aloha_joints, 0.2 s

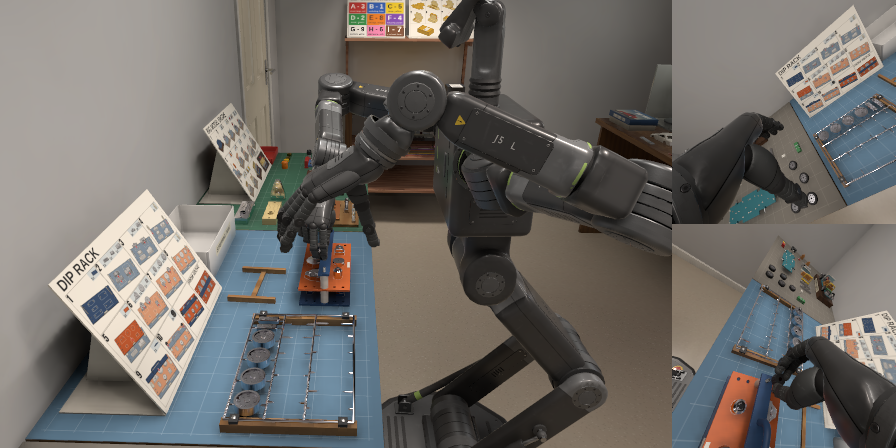R joints 100 22 -107 116 74 -39 26, 343 73 139, 1 0 -100, 23 97 0, 11, tips 16 33 124, 24 60 125, 7 58 125, -10 43 56, -22 42 51. L joints 64 113 -34 116 106 -75 12, 304 474 370, 0 0 -100, -100 0 0, 96, tips 15 12 123, 21 -106 124, 4 -106 125, -13 -107 122, -28 -104 102. Torso joints 300. Base. Camera 273 1121 687, 3 -91 -42, -100 -4 0
[1.120, 1.974, -0.595, 2.022, 1.852, -1.306, 0.213, 1.00, 0.015, 0.012, 0.123, 0.021, -0.106, 0.124, 0.004, -0.106, 0.125, -0.013, -0.107, 0.122, -0.028, -0.104, 0.102, 1.750, 0.376, -1.872, 2.028, 1.297, -0.687, 0.459, 0.11, 0.016, 0.033, 0.124, 0.024, 0.060, 0.125, 0.007, 0.058, 0.125, -0.010, 0.043, 0.056, -0.022, 0.042, 0.051, 0.300, 0.000, 0.000, 0.000]

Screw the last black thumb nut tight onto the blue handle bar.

[1.119, 1.974, -0.594, 2.023, 1.852, -1.307, 0.214, 1.00, 0.015, 0.012, 0.123, 0.021, -0.106, 0.124, 0.004, -0.106, 0.125, -0.013, -0.107, 0.122, -0.028, -0.104, 0.102, 1.750, 0.360, -1.864, 2.035, 1.273, -0.703, 0.508, 0.00, 0.017, 0.049, 0.119, 0.023, 0.053, 0.122, 0.006, 0.050, 0.122, -0.010, 0.043, 0.056, -0.022, 0.042, 0.051, 0.300, 0.000, 0.000, 0.000]
